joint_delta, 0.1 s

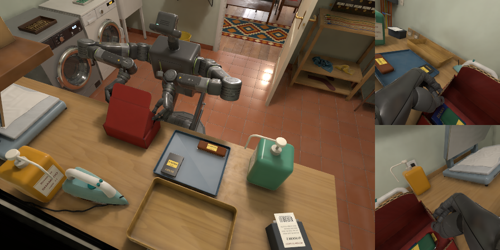R joints 123 46 -97 135 44 -91 162, 518 -132 131, 68 48 -55, 59 -81 1, 3, tips 14 37 124, 21 57 127, 3 53 125, -12 48 121, -28 49 109. L joints 122 37 -96 132 45 -96 167, 518 92 128, 68 -48 -55, -58 -82 -1, 3, tips 16 -37 125, 22 -57 127, 4 -53 125, -12 -49 121, -28 -51 109. Torso joints 177. Base. Camera 1096 470 897, -60 -21 -77, -36 93 3

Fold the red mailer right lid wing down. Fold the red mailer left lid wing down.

R492507497502497519491497t500515495i499487495m500497498r500500500l501500500 L494503499501502513493497t501485495i498512496m500501499r500500500l500500500 B500500500
